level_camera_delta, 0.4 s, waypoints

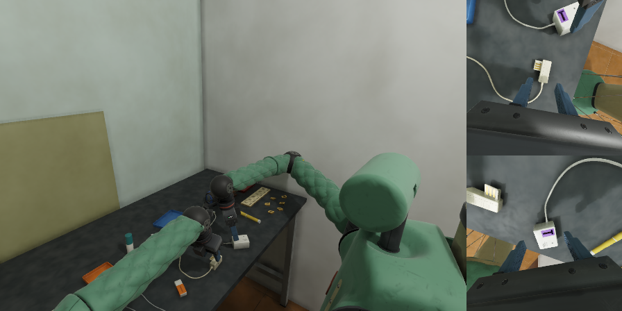R 13 616 849, 23 97 4, -18 0 98, 76. L -67 618 712, 18 91 36, 89 0 -46, 44. Camera 689, 1 33 95, 100 -2 0

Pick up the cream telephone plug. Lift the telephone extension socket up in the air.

R507554502501500499500 L505552509500500499500
